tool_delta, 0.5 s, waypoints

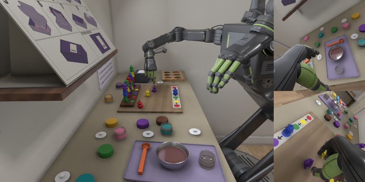R 82 370 1094, 0 100 0, 2 0 -100, 22, tips 15 21 124, 15 72 126, 7 44 74, -10 40 66, -21 39 60. L 248 185 478, 0 100 0, 99 0 15, 96, tips 15 12 123, 21 -106 124, 4 -106 125, -13 -107 122, -28 -104 102. Base. Camera 458, -2 37 93, 100 6 0

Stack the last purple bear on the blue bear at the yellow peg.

R504502505500500496499t500499500i500500500m500500499r500500500l500500500 L500500500500500500500 B500500500
